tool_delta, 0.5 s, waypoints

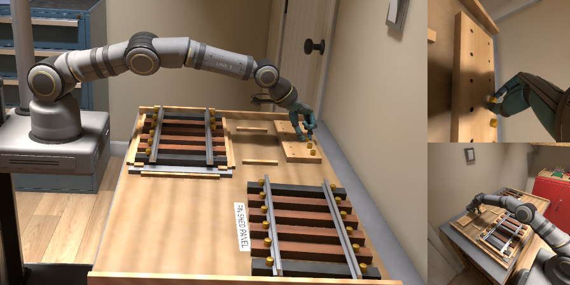R 285 531 1240, 27 89 -36, 81 -1 59, 5, tips 13 26 104, 13 51 106, 6 37 62. Base. Camera 578, 2 41 91, 100 -6 0

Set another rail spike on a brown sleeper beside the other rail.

R491496476500500500495t501510497i501488496m500500497 B500500500
